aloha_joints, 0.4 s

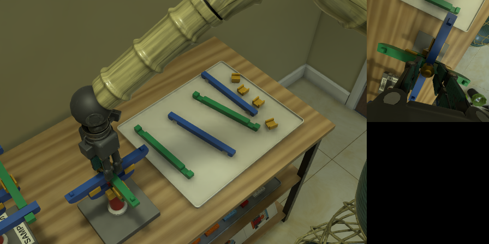R joints 129 -15 27 76 -15 -52 151, 803 172 259, 0 0 -100, -92 39 0, 37. Torso joints 704. Base. Camera 420 650 1147, 22 -59 -78, -94 -34 0
[2.244, -0.270, 0.468, 1.335, -0.264, -0.909, 2.633, 0.33, 0.704, 0.000, 0.000, 0.000]

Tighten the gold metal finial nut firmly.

[2.180, -0.162, 0.621, 1.338, -0.520, -0.956, 1.971, 0.33, 0.703, 0.000, 0.000, 0.000]
